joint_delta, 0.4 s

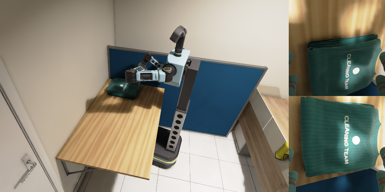R joints 6 12 -12 123 23 -99 11, 459 -146 251, 37 27 -89, 90 14 42, 112, tips 19 -66 131, 19 66 131, -19 66 131, -19 -66 131. L joints 86 28 -108 120 -128 78 109, 422 48 241, 40 0 -91, 90 16 40, 112, tips 19 66 131, 19 -66 131, -19 -66 131, -19 66 131. Torso joints 849. Base. Camera -119 1403 1259, 23 -75 -62, -93 -35 8

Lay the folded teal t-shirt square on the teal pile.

R615455494426544412520500t500500500i500500500m500500501r500500500 L537575530495605466396500t500500500i500500500m500500500r500500500 B500500500
